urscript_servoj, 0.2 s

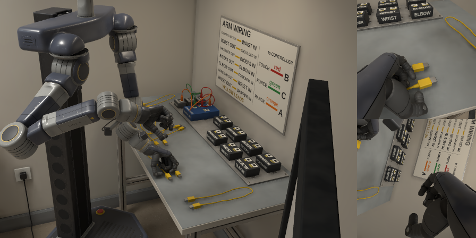R joints 95 58 -84 122 91 -51 -96, 460 -238 1053, 85 0 -53, 0 100 0, 23, tips 16 20 106, 16 74 107, 7 43 74, -10 40 66, -22 39 60. L joints -41 17 -30 78 -39 -84 127, 410 -121 801, 39 -38 -84, -71 -70 0, 15, tips 17 -25 106, 18 -67 107, 6 -43 75, -10 -40 66, -22 -40 59. Torso joints 601. Base. Camera 797 -1288 1637, -26 86 -43, 95 30 3
servoj([1.6655, 1.0052, -1.4583, 2.1218, 1.5797, -0.8881, -1.6841]) # right
rq_move(193) # right
set_thumb([0.016, 0.020, 0.106]) # right
set_index([0.016, 0.074, 0.107]) # right
set_middle([0.007, 0.043, 0.074]) # right
set_ring([-0.010, 0.040, 0.066]) # right
set_little([-0.022, 0.039, 0.060]) # right
servoj([-0.7117, 0.2998, -0.5252, 1.3673, -0.6778, -1.4708, 2.2227]) # left
rq_move(214) # left
set_thumb([0.017, -0.025, 0.106]) # left
set_index([0.018, -0.067, 0.107]) # left
set_middle([0.006, -0.043, 0.075]) # left
set_ring([-0.010, -0.040, 0.066]) # left
set_little([-0.022, -0.040, 0.059]) # left
set_torso([0.601])
set_base([0.000, 0.000, 0.0000])

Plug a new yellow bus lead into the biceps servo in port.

rq_move(192) # right
set_index([0.016, 0.074, 0.108]) # right
servoj([-0.7221, 0.3421, -0.5198, 1.3140, -0.6594, -1.4587, 2.2320]) # left
rq_move(227) # left
set_thumb([0.017, -0.028, 0.106]) # left
set_index([0.018, -0.062, 0.107]) # left
set_ring([-0.010, -0.040, 0.067]) # left
set_little([-0.021, -0.040, 0.060]) # left
